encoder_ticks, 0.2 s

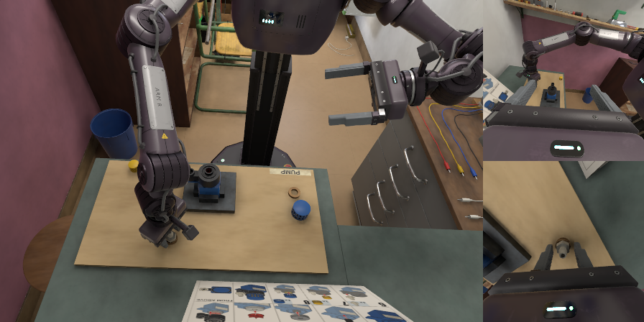R joints 89 17 -124 45 -64 23 -121, 634 -230 42, 0 0 -100, 91 -42 0, 42. L joints 47 60 -25 113 -62 40 -112, 447 97 394, -1 -96 -29, -99 -2 10, 110. Torso joints 804. Base. Camera 910 -61 783, -59 -1 -81, -10 99 6
3065,2236,636,2560,1324,2312,673,42,2579,2735,1769,3339,1341,2508,779,110,804,0,0,2048

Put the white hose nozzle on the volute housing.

3064,2234,637,2553,1321,2313,669,17,2580,2734,1768,3338,1340,2508,780,110,803,0,0,2048
